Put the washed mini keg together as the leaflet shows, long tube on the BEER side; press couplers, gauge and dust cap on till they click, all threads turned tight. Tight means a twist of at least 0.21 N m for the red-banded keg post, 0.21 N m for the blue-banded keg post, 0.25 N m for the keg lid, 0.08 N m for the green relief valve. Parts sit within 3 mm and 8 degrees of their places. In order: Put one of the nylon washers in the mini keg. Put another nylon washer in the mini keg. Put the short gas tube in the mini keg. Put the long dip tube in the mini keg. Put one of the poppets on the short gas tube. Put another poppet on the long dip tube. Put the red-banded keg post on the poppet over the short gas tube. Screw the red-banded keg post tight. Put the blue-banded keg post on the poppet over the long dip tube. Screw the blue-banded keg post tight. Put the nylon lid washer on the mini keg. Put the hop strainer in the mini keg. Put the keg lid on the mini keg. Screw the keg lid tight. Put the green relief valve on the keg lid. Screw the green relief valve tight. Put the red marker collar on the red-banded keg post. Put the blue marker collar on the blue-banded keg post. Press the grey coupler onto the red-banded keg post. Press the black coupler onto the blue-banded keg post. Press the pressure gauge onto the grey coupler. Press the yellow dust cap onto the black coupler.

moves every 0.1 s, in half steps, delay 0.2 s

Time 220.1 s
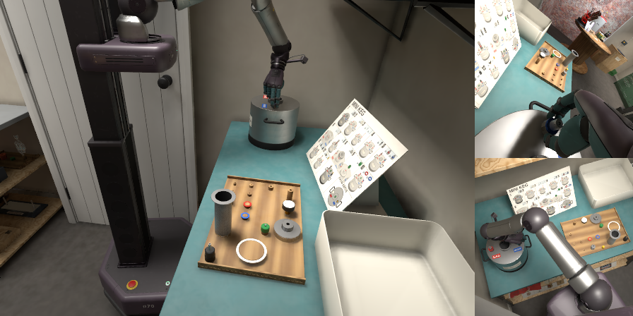C531 R543599536500600499471500404023t513526624i524564625m506564626r490542556l478541551e505487516

R499498498500366500500t501499500i500505500m500506499l501499505e477432494
R498498496500362500500m500503500
R496498497500360500500t501502500r500501504l500500502e475434481
R496496497500360500500m500499500r500500504l500500502
R496496500500360500500r500501503e482446462
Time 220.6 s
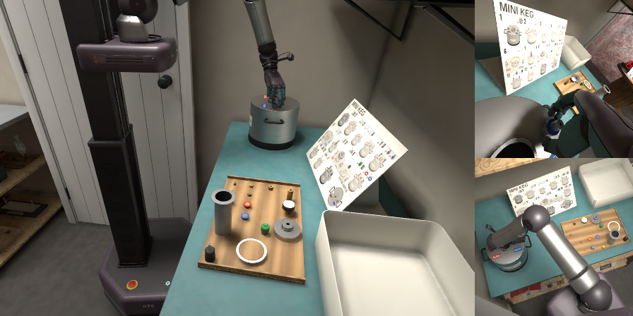C531 R543599536501600500538500408035t514522624i524571625m506572625r490540561l479540555e502477516

R495498498500362500500r500500502
R492500497501366502500t500503500i500496500m500496500r500500502l501499503e500476418
R491500495501388502500t500500501i500495500m500495500
R493498495500416500500t500499500i500494500m500495500
R494498496502450499500t500499500i500494500m500495500
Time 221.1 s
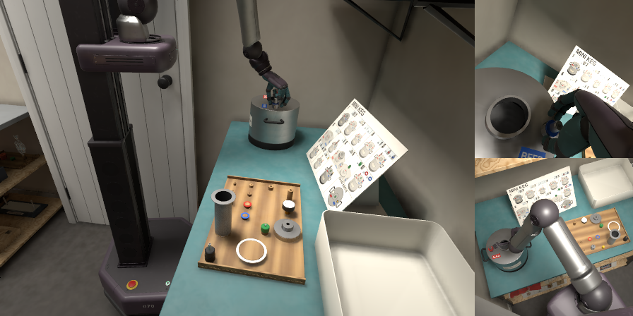C531 R543598537500600500598499478033t515522624i524570626m506570625r490541565l478539558e498467508

Ri500494500m500495500
R497500499i500499500m500498500
Rt500505499i499497499m500499499l500500499
Rt501510498i499495498m500497498r500500497l500500498
Rt501514497i499492497m500494497l501500497
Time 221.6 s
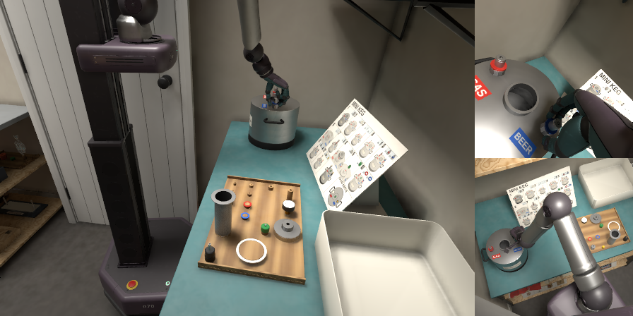C531 R543598536500600500599500516027t515522624i524564626m506564626r490541566l479539560e499466497

Rt501512497i499492497r500500497
R497498499500508500500t501512498i498491498m500493498r500500497l501501497
R497498499500522500500i498491498r500500497
R500498500500554500500r500500497l500500498
R502498499502590499500t502512497r500500497l500500498
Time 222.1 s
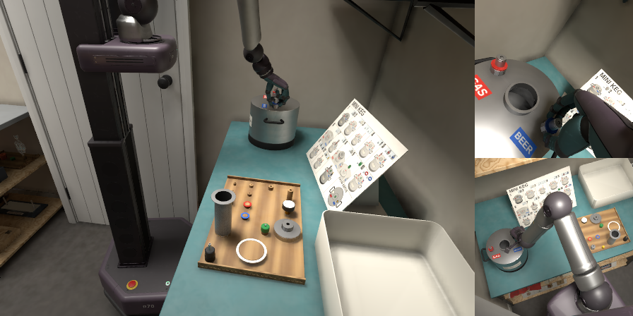C531 R543599536500600500599500516022t515527624i524564625m506564625r490540562l479539556e499466497

R502498499502620499500
R499500498499638498500r500501497l500501498
R497500499498644501500e513546563
R496500500498646501500t504515496i499495498m500495498l500501498
R496500500499646503500t505515496r499501499l500501499e525568528
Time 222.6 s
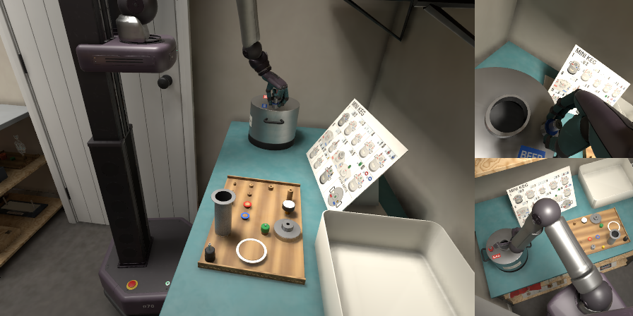C531 R543598536501600501592500460022t513525624i523562625m506562625r490541558l479540553e499468509

R496500500501646502500
R496498500501646502500e527578509
R497498499501646502500t505513497r500501499
R497498499499616503500t503506499i500497499m500497499
R498498501499568503500t499499500i500499500m500499500r500499500
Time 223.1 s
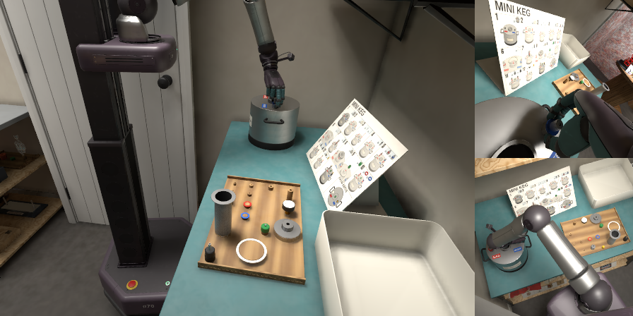C531 R543599536501600500517500401022t513526624i523562625m506563625r490542557l478541551e503480516

R498498501500500500500t499497500i500502500m500502500r500499500e501504502
R498498501500438500500t499495500i500504500m500504500e491470500
R496498500502394499500i500504500
R497498499500370500500t500499500e478432495
R496498497500362500500t501501500i500504500m500503500r500499502l500499502
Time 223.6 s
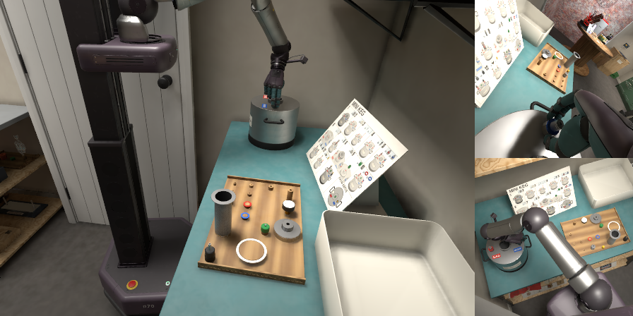C531 R543599536500600499481500402027t512524624i524564625m506567626r490541556l478541551e505486516

R496498497500360500500t502501500i500504500r500499506l500498505e474432484
R496496497500362500500
R495498498500362500500t502500501e480444468
R495498498500362500500r500500502l501500502
R493500499500364500500r500500502e497470430
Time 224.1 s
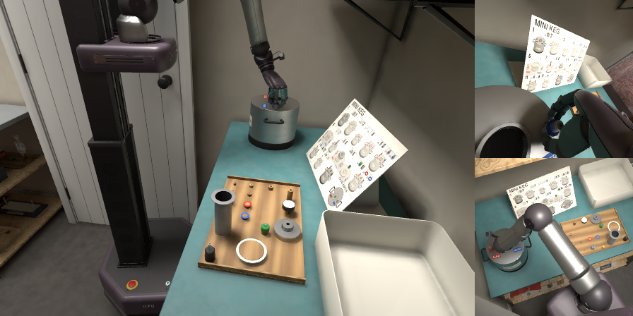C531 R544599536501600500566500425033t514523624i524570625m506571625r490540561l478539555e500472514

R492500497501380502500t500501500i500495500m500495500r500500504l501500503e506486408
R491498495501408502500r500500503
R494498496502440499500i500495500m500495500
R498498496502468499500i500495500m500495500
Ri500499500m500495500
